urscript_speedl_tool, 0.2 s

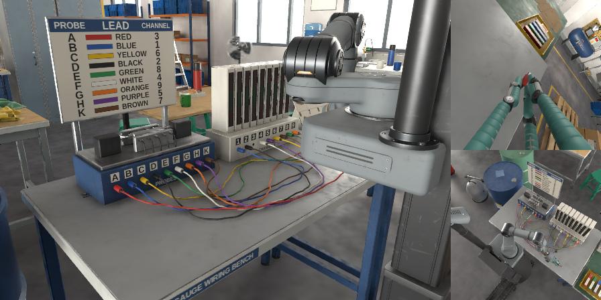R 506 417 1203, 57 58 58, 41 -81 41, 18. Base. Camera 480, 0 33 94, 100 0 0

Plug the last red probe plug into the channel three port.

speedl(in_tool([0.153, 0.028, -0.050, 0.03, 0.30, -0.24]), a=5)
rq_move(255)
set_base([0.000, 0.000, 0.00])
